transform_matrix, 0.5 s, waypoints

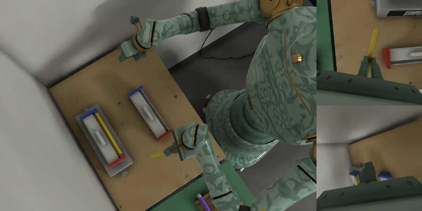R 587 -250 1024, 58 -1 -82, -78 -32 -54, 0. L 467 108 938, 33 4 -94, 8 -100 -2, 10. Base. Camera 543 221 2206, -4 -22 -97, -98 21 -1
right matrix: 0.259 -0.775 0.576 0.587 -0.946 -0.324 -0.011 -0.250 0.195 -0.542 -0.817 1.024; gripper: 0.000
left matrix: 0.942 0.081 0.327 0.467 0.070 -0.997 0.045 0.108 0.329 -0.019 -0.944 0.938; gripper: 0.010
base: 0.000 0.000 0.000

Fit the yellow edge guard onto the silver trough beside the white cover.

left matrix: 0.780 -0.560 0.279 0.483 -0.540 -0.828 -0.150 0.019 0.315 -0.034 -0.948 0.953; gripper: 0.007
